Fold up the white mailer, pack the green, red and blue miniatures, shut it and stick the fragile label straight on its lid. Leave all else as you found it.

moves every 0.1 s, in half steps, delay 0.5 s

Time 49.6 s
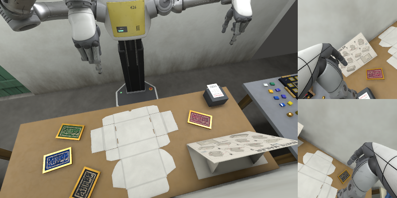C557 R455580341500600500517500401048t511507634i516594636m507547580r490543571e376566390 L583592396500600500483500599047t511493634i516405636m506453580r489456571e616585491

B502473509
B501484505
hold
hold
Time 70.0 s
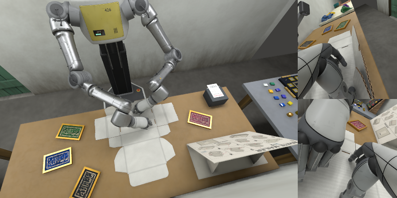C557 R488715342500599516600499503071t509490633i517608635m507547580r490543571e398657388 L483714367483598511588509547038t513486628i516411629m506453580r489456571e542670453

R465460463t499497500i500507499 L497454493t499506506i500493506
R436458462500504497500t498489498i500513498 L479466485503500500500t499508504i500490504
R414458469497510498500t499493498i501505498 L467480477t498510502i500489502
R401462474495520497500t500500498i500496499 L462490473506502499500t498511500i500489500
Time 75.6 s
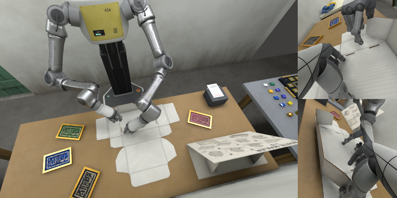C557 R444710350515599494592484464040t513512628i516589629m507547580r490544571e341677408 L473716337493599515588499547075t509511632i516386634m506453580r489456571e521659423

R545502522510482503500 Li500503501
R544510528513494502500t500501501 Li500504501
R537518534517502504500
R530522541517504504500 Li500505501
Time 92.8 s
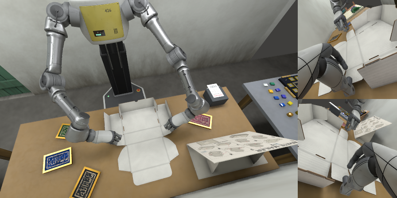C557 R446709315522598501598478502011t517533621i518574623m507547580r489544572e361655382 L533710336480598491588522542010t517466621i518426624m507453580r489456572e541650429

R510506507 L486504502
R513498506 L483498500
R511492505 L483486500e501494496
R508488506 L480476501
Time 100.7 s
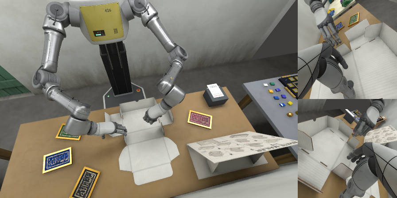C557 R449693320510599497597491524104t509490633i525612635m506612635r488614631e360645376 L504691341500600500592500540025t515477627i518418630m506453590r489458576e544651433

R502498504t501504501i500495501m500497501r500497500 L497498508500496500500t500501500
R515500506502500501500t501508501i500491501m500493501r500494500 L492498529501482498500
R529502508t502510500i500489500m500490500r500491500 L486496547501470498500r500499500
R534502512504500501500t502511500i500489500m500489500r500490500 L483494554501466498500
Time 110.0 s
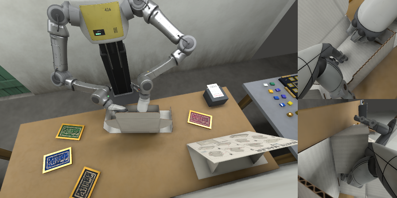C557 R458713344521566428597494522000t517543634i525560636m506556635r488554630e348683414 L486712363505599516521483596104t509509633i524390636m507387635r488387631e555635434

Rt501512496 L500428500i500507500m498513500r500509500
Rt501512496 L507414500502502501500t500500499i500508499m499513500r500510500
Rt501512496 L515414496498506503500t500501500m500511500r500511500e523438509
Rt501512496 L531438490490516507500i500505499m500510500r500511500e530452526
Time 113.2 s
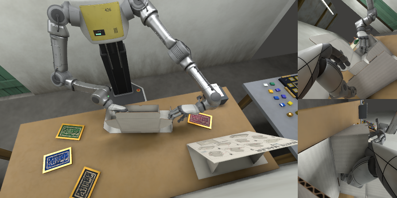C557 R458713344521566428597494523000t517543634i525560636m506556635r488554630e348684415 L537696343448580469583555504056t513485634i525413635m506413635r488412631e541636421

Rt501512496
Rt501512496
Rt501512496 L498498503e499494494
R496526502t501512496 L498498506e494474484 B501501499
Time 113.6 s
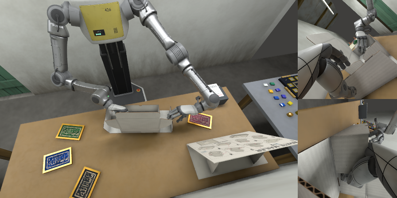C557 R458713344521566428597494523000t517543634i525560636m506556635r488554630e348684415 L536698344448580471583555505056t513485634i525413635m506413635r488412631e538636419

R499526504t501512496 L499498512 B502502497
R500526507494498501500t501512496 L500498514500498500500 B503502495
R500526507t501512496 L502500514 B503502495
R498526506494498501500t501512496 L502498511 B503502496
R498526503t501511496 L501498508
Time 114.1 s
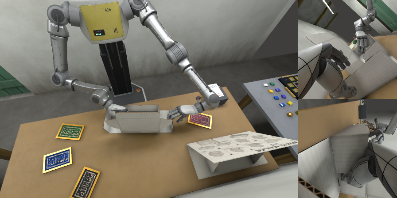C557 R458713344521566428597494523000t517543634i525560636m506556635r488554630e348683415 L536698344448581471583555505056t513485634i525413635m506413635r488412631e538636418

Rt501511496
Rt501512496
Rt501512496
Rt501512496
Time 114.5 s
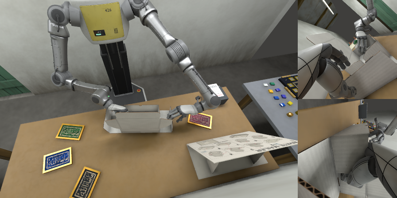C557 R458713344521566428597494522000t517544634i525560636m506556635r488554630e348684415 L536698344448580471583555504056t513485634i525413635m506413635r488412631e537626412

Rt501512496 L497500500
Rt501512496
Rt501512496
Rt501512496
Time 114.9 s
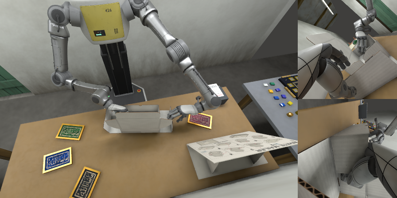C557 R458713344521566428597494522000t517543634i525560636m506556635r488554630e348684415 L536698344448581471583555504056t513485634i525413635m506413635r488412631e537625410

Rt501512496
Rt501512496
R500500500500500500500t501512496
Rt501512496 L500500500
Rt501511496 L504500498500498500500
Rt501511496i498492497m500496498 L508498499
Rt501512496 L513498499498496499500
Rt501512496 L516500502
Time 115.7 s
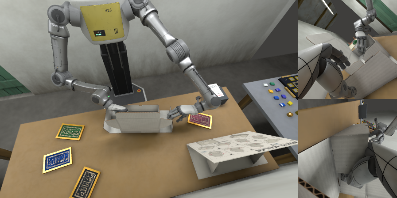C557 R458713344521566428597494522000t517543634i525560636m506556635r488554630e348684415 L536698344448581471583555504056t513485634i525413635m506413635r488412631e537625410

Rt501512496 L517498504498494499500e522570545
Rt501511496r501497499 L516496509498494499500e519564550
Rt501511496 L514490515498494499500
Rt501512496 L510488524498494499500
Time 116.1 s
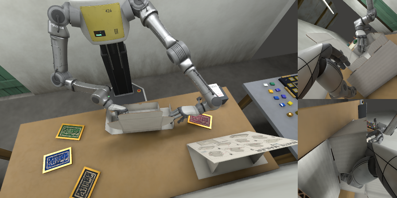C557 R458713343521566428597493522000t517543634i526559636m507557635r488556631e348683414 L538699343448581471583555505056t513485634i525413635m506413635r488412631e538628412

L507482532498494499500
L502478538
L498474540500496500500
L493474544
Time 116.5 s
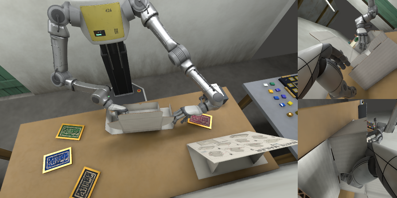C557 R459713343521566428597494522000t517543634i525559636m507557635r489556631e348683415 L543699343451581469584554508056t513485634i525413635m506413635r488412631e542641421

L488474548501498498500
L486476547
L485478541500500500500
L486482534500502500500
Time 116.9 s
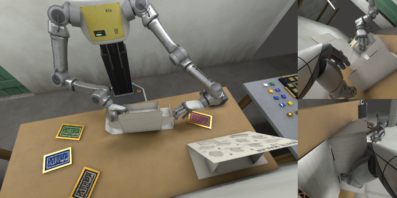C557 R459713343521566428597494522000t517543634i525559636m507557635r489555631e348683415 L545695349453582467584553511056t513485634i525413635m506413635r488412631e546655437

L487488525
Rt502512496r500496498 L492492514500500500500
hold
hold
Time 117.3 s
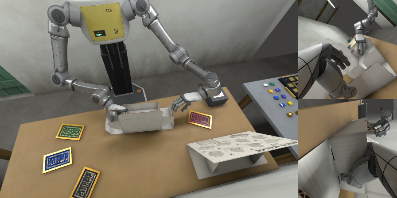C557 R458713344521566428597494522000t517543634i525559636m507557635r489555631e348683415 L543690359455583467585552513056t513485634i525413635m506413635r488412631e549664451

hold
R498504503 B501500499
R500504507498498499500 B502502496
R502504514498496499500 B505504493
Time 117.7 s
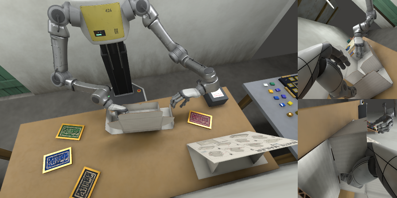C557 R458713343521566428597494522000t517543634i525559636m507557635r489555631e348683415 L542688364455583467585551513056t513485634i525413635m506413635r488412631e549667457

R506504519500496500500 B507506490
R509506521500496500500i499493497 B509507487
R510504524498494499500 B510508484
R509504526498492499500 B511509484
R509504526500494500500 L496498502 B511508485
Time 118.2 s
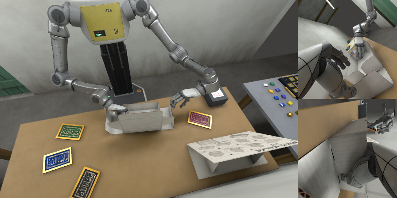C557 R458713344521566428597493522000t517543634i525559636m507557635r489555631e348683415 L541688363455583467585551512056t513485634i525413635m506413635r488412631e549667456

R508504523500494500500 B509507486
R506504519498494499500 B508506488
R504504515 B506505491
R501504508 B503503495
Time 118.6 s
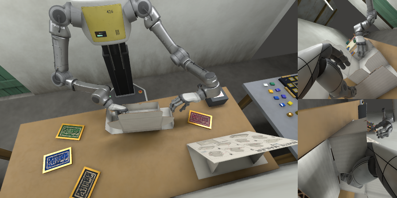C557 R459713344521566428597493522000t517543634i526559636m507557635r489555631e348684415 L540688355453583469585551509056t513485634i525413635m506413635r488412631e551667448

R499504504
hold
hold
hold
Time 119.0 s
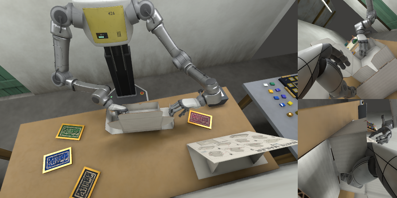C557 R459713344521566428597493523000t517543634i526559636m507557635r489555631e349684416 L538688347452583471586551505056t513485634i525413635m506413635r488412631e553667440

hold
R499502502t503515495i498492498m499495498r500495498 L499524512500496503500
R499506502t504525489i496486495m499492496r500494497 L499550522498490506500
R499510502497500500500t505531485i496482492m499490495r500493496 L501560526498488506500
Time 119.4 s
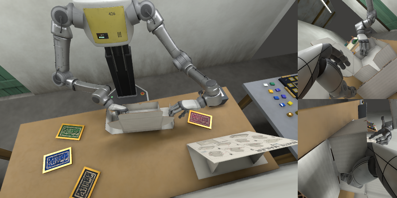C557 R459713344521566428597493522000t517543634i526559636m507557635r489555631e349684416 L537688346452583472586551504056t513485634i525413635m506413635r488412631e554667438

R497512500t505530485i496481492 L501554523498490506500
Rt505530485 L498532513
Rt505531485 L498510503500498500500
Rt505531485
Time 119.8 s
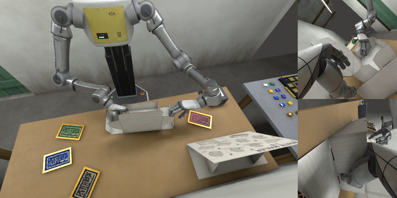C557 R459713344521566428597493522000t517544634i526559636m507557635r489555631e349684416 L537690346452583471585552506056t513485634i525413635m506413635r488412631e553668439

hold
R497512500496500499500t505528487i496483493m499492496r500494497
R497518500t504523490i497486494m499493496r500495497
R494526501493500500500t504520492i497488495m500494497
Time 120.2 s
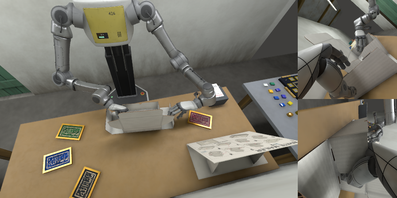C557 R459713344521566428597494522000t518544633i526558636m507556635r489555630e349684416 L538701351450580467582556511056t513485634i525413635m506413635r488412631e551674445

R494526501t502518493i497487494m500495497r500499500
Rt501516494i497488495m500496498r499500500
Rt501515494
Rt501514495i498489496
Rt501513495i499490496m500497498r501500500 Lt500498500i500502500m500502500r500502500
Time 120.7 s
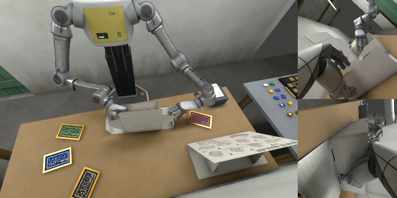C557 R459713344521566428597494523000t518544633i525559636m506556635r489555630e349684416 L538701351450580467582556511056t513485634i525413635m506413635r488412631e551674445

Rt501513496 L500506500499500502500t500496500m500501500r500503500
Rt501512496m500497499 L502514501499500504500t501491500i500505500m500503500r500505500
Rt501512496 L502516501498500506500t500498500i500502500r500502500
Rt501512496 L502514501t500497500i500502500r500504500
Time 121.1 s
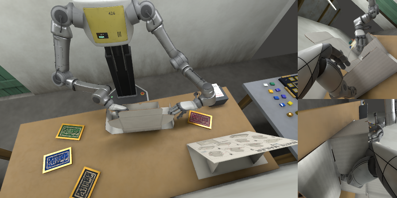C557 R459714344521567428597494523000t517544634i524559636m506557635r488555630e349683415 L538701351450580467582555511056t513485634i525413635m506413635r488412631e551674445

Rt501512496 L502516501498500503500t501489498i500507499m500505499r500504500
Rt501512496 L502516501499500504500t500498500i500503500m500503500r500503500
Rt501512496 L503516500499500504500t500498500i500505500m500505500r500504500
Rt501512496 L500516500499500504500t500501501i500503500m500504500r500505500
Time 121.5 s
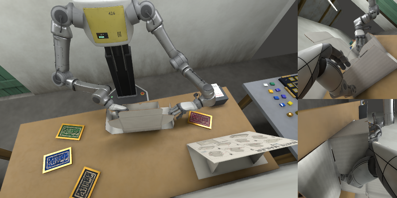C557 R459713344521566428597494523000t517543634i525559636m506557635r489556631e350684415 L538703351449579466581557511048t514480634i525416635m506415635r489416631e550674445

Rt501512496 L496516499498500503500i500504500m500505500
Rt501512496 L493514500498500503500t500497500i500504500m500505500r500505500
Rt501512496i498491497 L491514499497500505500t501497500i500504500m500504500
Rt501512496 L491514499t500496499i500501500m500501500
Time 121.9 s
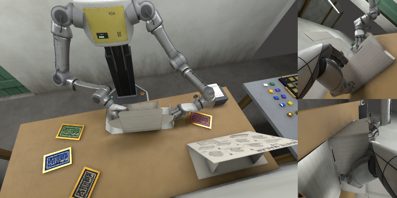C557 R459713344521566428597494523000t517543634i525559636m506557635r489556631e350684415 L539707351446577465579560510038t515474633i525421635m506419635r489419631e549674444

Rt501512496 L484510498499500502500t501488497i500506499m500503499r500501500
Rt501512496 L477502498t500499500i500501500m500502500
Rt501512496 L480488498t500497500i500502500
Rt501512496 L484474498t500498500r500503500
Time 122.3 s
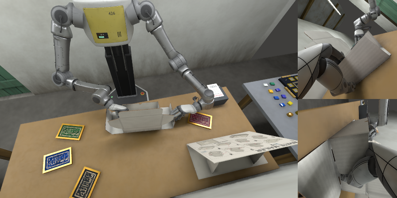C557 R459713344521566428597494523000t517543634i525559636m506557635r489556631e350684415 L538710351443574464577563509033t515474634i525425635m506425635r489425631e548674442

Rt501512496 L481464499m500499500r500501500
R496524499t501512496 L477460498502500501500t501495499
Rt501512496 L472460498500500503500r500498500
Rt501512496 L470460498498500506500r500499500
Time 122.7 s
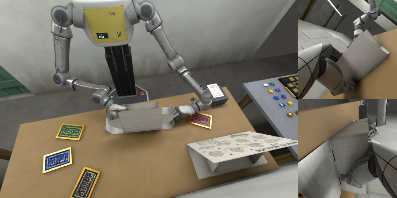C557 R459714344521567429597494523000t517543634i524558636m506557635r489556631e349683415 L535712350442573463576564508026t515471633i525429635m506427635r489427631e546676442

Rt501512496 L463460496499498509500i500499500m500499500r500499500
Rt501512496 L456464496499498512500t502491498i500498500m500498500r500499500
Rt501512496 L449468496500498510500t501493498i500494500m500495500r500495500
Rt501512496 L447476495500498507500t500499499i500488500m500491500r500492499
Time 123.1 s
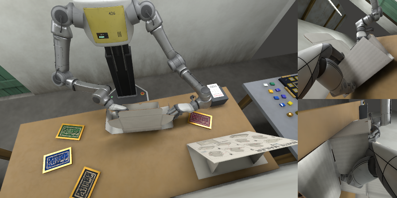C557 R459714344521567428597494523000t517543634i524558636m506556635r489556631e349683415 L532704350443574464577564509033t514477634i525429635m506427635r489427632e546677445

Rt501512496 L462488498t500502500i500487500r500491499
Rt501512496 L487498501t500501500i500495500m500499500r500497499
Rt501512496 L510504503t499505500i500499500m500499500r500496499
Rt501512496 L525506503t498510500i500498500m500496500r500494500
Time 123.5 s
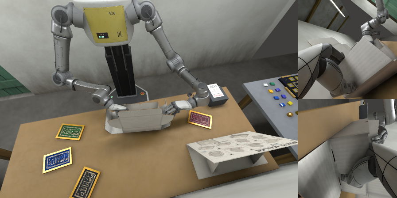C557 R459714344521567428597494523000t517543634i524558636m506556635r489555631e349683415 L526695350440571462574567510034t514477634i525427635m506425635r489424632e545679447

Rt501512496 L532506503500500503500t498511501
Rt501512496 L534508504t499506501i500499500m500498500r500500501
Rt501512496 L534514504t499506500i500498500m500497500r500501500
Rt501512496 L532522503t500501500
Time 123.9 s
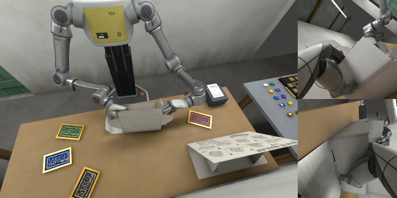C557 R459714344521567428597494523000t517543634i524559636m506556635r489555631e349683415 L521692349439570462572568510043t514476633i525416635m506419635r489415631e542681448

Rt501512496 L525536503501500498500t500503500i500495500m500494500r500496500
Rt501512496 L516548502502500497500t500501500
Rt501512496 L506550502
Rt501512496 L497544500
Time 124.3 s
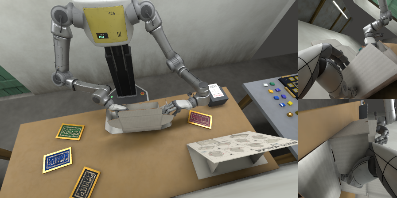C557 R459714344521567428597494523000t517543634i524559636m506556635r489555631e349683415 L528694350438569462571569510057t512487634i525414635m506415635r489411631e545679447

Rt501512496 L482528497t499503500i500496500m500496500r500497500
Rt501512496 L466508496501498498500t500501500i500498500m500499500r500499500
Rt501512496 L465486497t499504500i500495500m500496500r500496500
Rt501512496 L471470499499500502500t500501500i500499500m500499500r500499500
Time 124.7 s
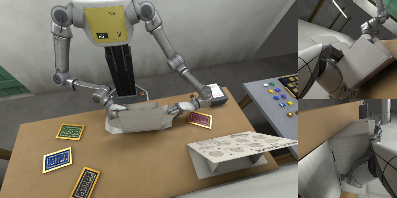C557 R459714344521567428597494523000t517543634i524558636m506556635r489555631e349683415 L533703350439569462572569510064t512490634i525410635m506409635r489408631e546677446

Rt501512496 L474462499t499504500i500496500m500496500r500496500
Rt501512496 L474464499t500501500i500500501m500499500r500499500
Rt501512496 L472466498500498503500t499504500i500496500m500496500r500496500
Rt501512496 L469466495499498504500t500501500i500499500m500499500r500499500
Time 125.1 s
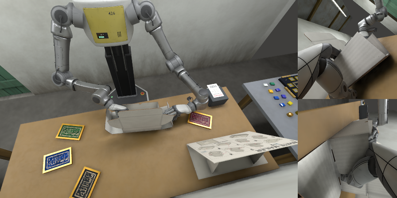C557 R459714344521567428597494523000t517543634i524558636m506556635r489555631e349683415 L528708350439570462572568511068t512491634i525407635m507407635r489406631e543679445

Rt501512496 L466466496499498504500t499504500i500496500m500496500r500496500
Rt501512496 L466468496498498506500t500501500i500499500m500498500r500498500
Rt501512496 L465474497495498514500t499503500i500496500m500495500r500495500
Rt501512496 L465482497493496520500r500497500
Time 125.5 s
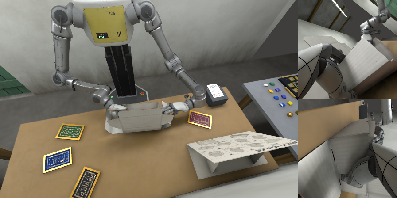C557 R459714344521567428597494523000t517543634i524558636m506556635r489555631e349683415 L523700350439569462572569511076t511496634i525403636m507404635r489403631e542681448

Rt501512496 L477490498
Rt501512496 Lt500497501
Rt501512496 L498498499499500502500
Rt501512496 Lt501495501
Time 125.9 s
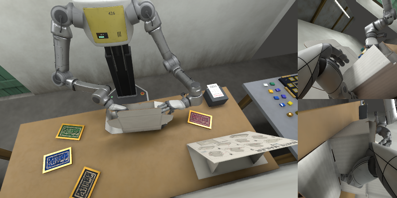C557 R459714344521566428597494523000t517543634i524558636m506556635r489555631e349684415 L516693349437566460568572512085t510502633i525400636m507400635r488400631e539683449

Rt501512496 L498500499t501494501
Rt501512496 Lt501493501
Rt501512496
Rt501512496 Lt501494501
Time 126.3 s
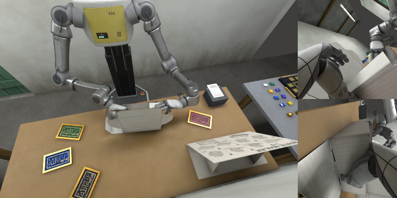C557 R459714344521566428597494523000t517543634i524558636m506556635r489555631e349684415 L512691349433561458563577511091t510505633i525398635m507397635r488397631e535686450

Rt501512496 Lt501494501
Rt501512496
Rt501512496
Rt501512496
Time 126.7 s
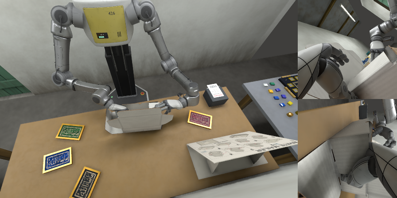C557 R459714344521566428597494523000t517543634i524558636m506556635r489555631e349684415 L512691349432560457562578511089t510503634i525398635m507397635r488397631e535686450

Rt501512496 L500500500t500499500i500502500m500503500r500502500
Rt501512496 L500502500t500495500i500503500m500502500r500506500
Rt501512496 L500506500t500493500i500504500m500502500
Rt501512496 L503506500t500492500i500504500m500502500r500505500
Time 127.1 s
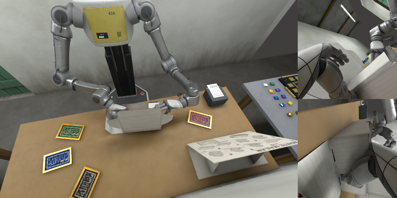C557 R459714344521566428597494523000t517543634i524558636m506556635r489555631e349684415 L512691349432560457562578511087t510501634i525398635m507397635r488397631e535686450

Rt501512496 L503506500t500492500i500504500m500503500r500504500
Rt501512496 L503506500498502499500t500493500i500504500m500504500r500504500
Rt501512496 L502506501t500493500i500504500m500504500r500504500
Rt501512496 L502506501t500493500i500504500m500504500r500504500
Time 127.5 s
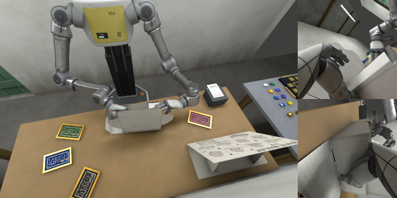C557 R459714344521566428597494523000t517543634i524558636m506556635r489555631e349684415 L512691349432560457562578511084t510500634i525400635m507399635r488401631e535686450

Rt501512496 L503506500t500493500i500504500m500504500r500504500
Rt501512496 L503506500t500493500i500504500m500504500r500504500
Rt501512496 L503506500501500498500t500493500i500504500m500504500r500504500
Rt501512496 L500506500t500493500i500504500m500504500r500504500
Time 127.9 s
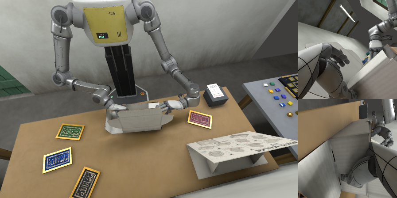C557 R459714344521567428597494523000t517543634i524558636m506556635r489555631e349684415 L513693348432560457563577510074t511494634i525405635m507403635r489406631e535685450

Rt501512496 L500506500500502497500t500494500i500504500m500504500r500504500
Rt501512496 L502508501t500494500i500504500m500504500r500504500
Rt501512496 L503508500501502498500t500494500i500504500m500504500r500504500
Rt501512496 L501508498t500495500i500504500m500504500r500504500
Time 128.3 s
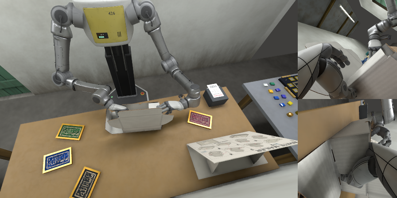C557 R459714344521567428597494523000t517543634i524558636m506556635r489555631e350684415 L514694349432560458563577510064t512489634i525410635m507407635r489411631e536685449

Rt501512496 L498506499500502493500t500495500i500504500m500505500r500504500
Rt501512496 L496506499504502481500t500495500i500504500m500505500r500505500
Rt501512496 L494508498506504470500t500495499i500504500m500505500r500505500
Rt501512496 L492508497509504467500t500495499i500505500m500504500r500505500
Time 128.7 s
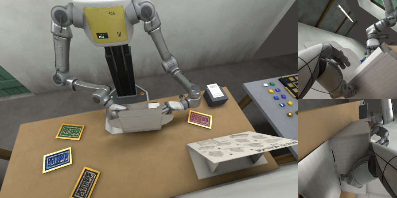C557 R459714344521567428597494523000t517543634i524558636m506556635r489555631e350684415 L515696349433561458564576509053t513483634i525415635m506412635r489416631e536685449

Rt501512496 L491506499506502467500t500495499i500505499m500504499r500504500
Rt501512496 L491506499502500467500t500496500m500503500r500503500
Rt501512496 L493508500496498468500t500496500i500504500m500503500r500503500
Rt501512496 L492510501493496468500t500497500i500503500
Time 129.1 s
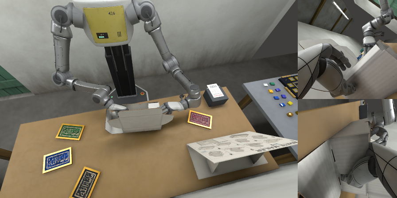C557 R459714344521567428597494523000t517543634i524558636m506556635r489555631e350684415 L515698349439569461572569509042t514477634i525419635m506418635r489421631e538684449

Rt501512496 L493512503493496468500t500497500i500504500m500503500r500503500
Rt501512496 L494512501489498470500t500496500m500503500r500503500
Rt501512496 L496512502484498471500t500496500i500503500m500503500
Rt501512496 L498512503481496472500t499496499i500503500m500503500r500503500
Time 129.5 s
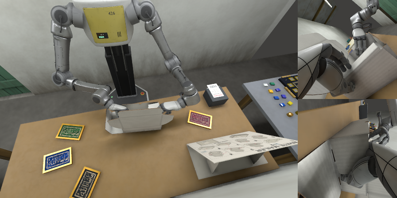C557 R459714344521567428597494523000t517543634i524558636m506556635r489555631e350684415 L514700348458583463587549510034t515473633i525424635m506422635r489426631e541682449

Rt501512496 L498512503480498473500t499496499i500503500m500503500
Rt501512496 L498512503480498473500t499495499i500503500m500503500r500503500
Rt501507498i500494498m500498499 L498514503477498477500t499495499i500504499
Rt500501500i500499500m500499500 L503516502475500487500t499494498i500505499m500502499r500502500
